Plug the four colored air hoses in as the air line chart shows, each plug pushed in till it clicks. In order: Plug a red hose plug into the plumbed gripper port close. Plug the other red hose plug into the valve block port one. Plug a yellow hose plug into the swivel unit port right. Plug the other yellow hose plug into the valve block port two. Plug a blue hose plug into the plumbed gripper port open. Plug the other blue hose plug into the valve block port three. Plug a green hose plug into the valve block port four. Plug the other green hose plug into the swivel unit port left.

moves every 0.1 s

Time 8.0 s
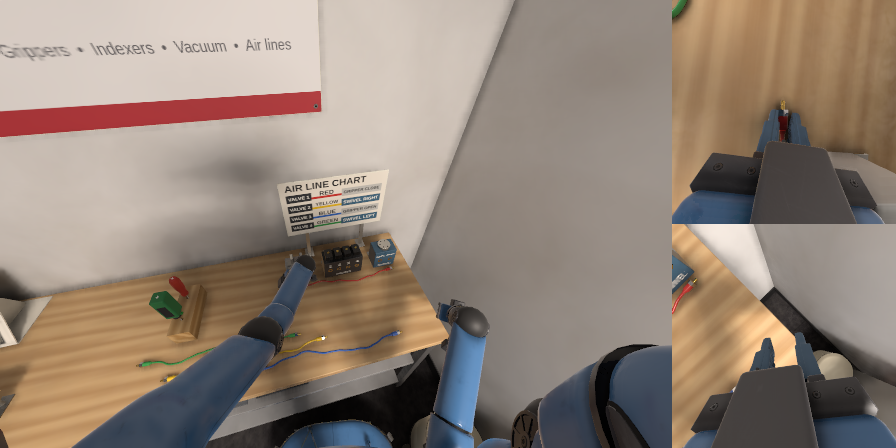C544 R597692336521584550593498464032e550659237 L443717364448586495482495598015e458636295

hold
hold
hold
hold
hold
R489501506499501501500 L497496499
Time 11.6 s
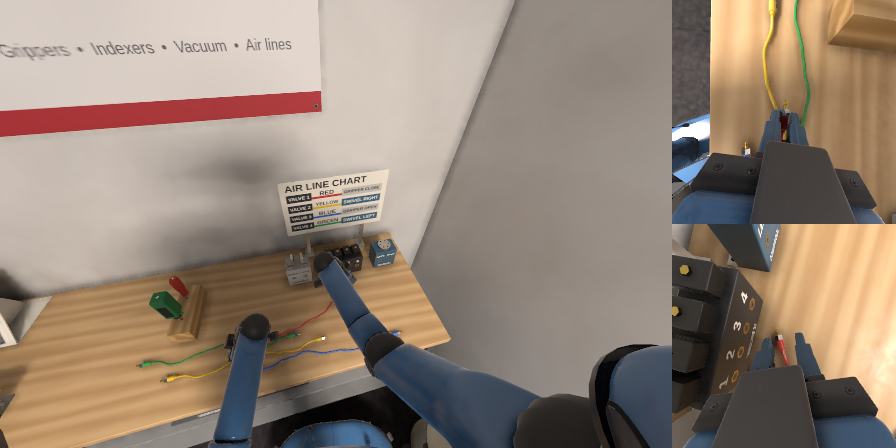C544 R517701377542585531559500419032e530644288 L417705309448585501493495600014e446659229

hold
hold
R499507503500496500500
R498513506500493500500
R498518507500492500500
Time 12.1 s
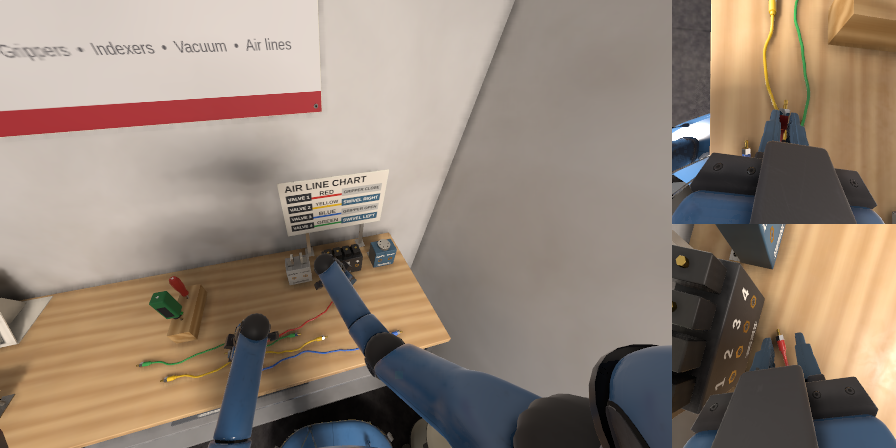C544 R517704378541585533563500422032e530644288 L417705309448585501493495600014e446659229

R498521507500491500500
R498522504500494500500
R499519501501497500500
R499515500
R500512499
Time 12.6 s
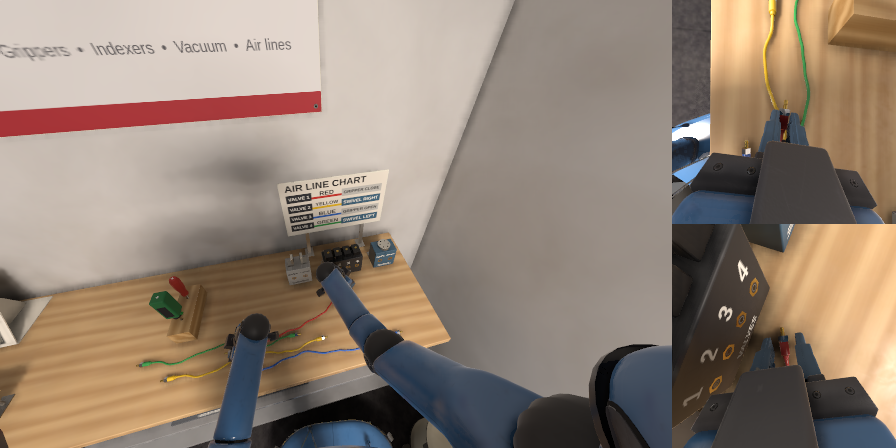C544 R516715380538585537570500429032e529643290 L416705309448585501493495600014e446659229

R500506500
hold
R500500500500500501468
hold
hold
